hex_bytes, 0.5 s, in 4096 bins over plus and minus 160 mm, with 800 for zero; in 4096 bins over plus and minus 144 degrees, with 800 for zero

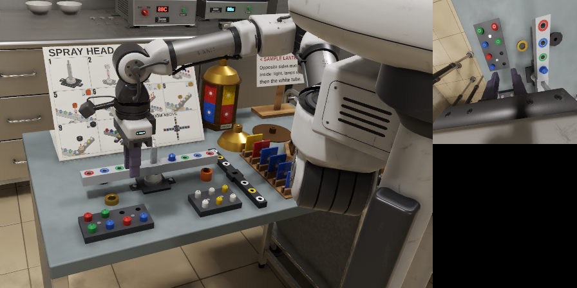R -135 467 764, 0 100 -1, -45 0 89, 26. Base. Camera 590, 4 46 89, 100 -9 0

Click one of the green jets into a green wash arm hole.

A6D7C2B0D8017FD800C25800800800
